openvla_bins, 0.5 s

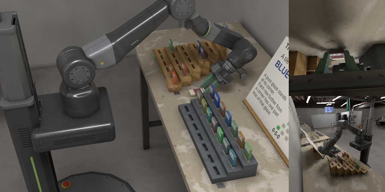R 257 -32 1649, -67 67 32, 19 58 -79, 35. Base. Camera 1802, -3 -80 -59

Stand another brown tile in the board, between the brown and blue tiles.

128 121 123 128 128 128 0 128 128 128
